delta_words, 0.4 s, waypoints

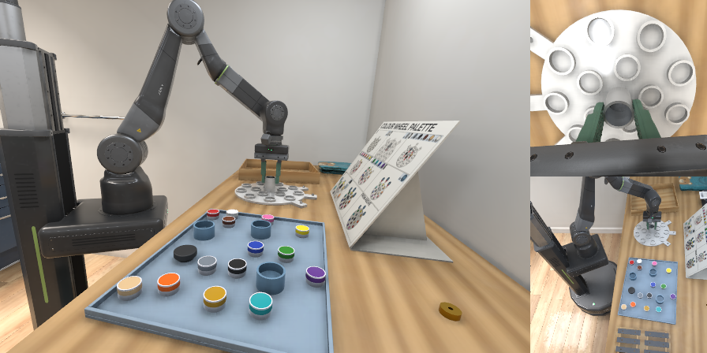R 28 196 814, 0 100 0, -98 0 18, 37. Camera 249, 1 22 97, 100 -5 0

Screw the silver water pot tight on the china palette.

R right 1 down 3 near 1 ccw 2 open 14
